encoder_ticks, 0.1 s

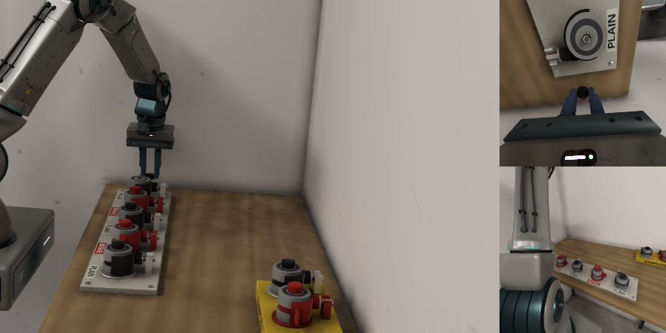R joints -29 29 30 108 -15 40 -23, 356 409 52, 1 15 -99, -100 3 -1, 22. Torso joints 464. Camera 534 -1404 543, 4 97 -24, 100 -2 8
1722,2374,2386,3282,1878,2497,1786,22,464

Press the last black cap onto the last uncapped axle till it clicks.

1790,2301,2418,3342,1921,2510,1731,0,464
